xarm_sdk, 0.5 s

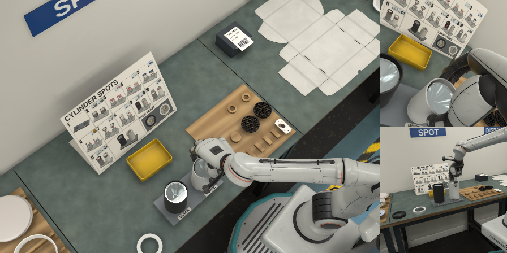R 487 191 145, 1 2 -100, 95 -31 0, 77, tips 23 17 177, 34 115 178, 9 114 177, -14 61 79, -31 59 72. Base. Camera 214 678 1566, 26 -36 -89, -76 -65 4
arm.set_servo_cartesian([486.6, 190.9, 145.1, 179.9, -1.0, 71.8])
arm.set_gripper_position(479)
arm.move_thumb(22.6, 16.7, 176.7)
arm.move_index(33.8, 115.3, 178.0)
arm.move_middle(8.8, 114.3, 177.4)
arm.move_ring(-14.2, 61.0, 79.4)
arm.move_little(-31.1, 59.4, 71.9)
base.move(0.0, 0.0, 0.0)

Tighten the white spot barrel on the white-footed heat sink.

arm.set_servo_cartesian([487.0, 191.6, 145.4, 179.9, 0.0, 19.9])
arm.set_gripper_position(386)
arm.move_thumb(25.3, 43.6, 173.5)
arm.move_index(32.7, 101.1, 177.2)
arm.move_middle(8.7, 101.4, 175.8)
arm.move_ring(-14.8, 60.9, 78.9)
arm.move_little(-30.5, 59.4, 71.9)
base.move(-0.1, 0.0, 0.0)
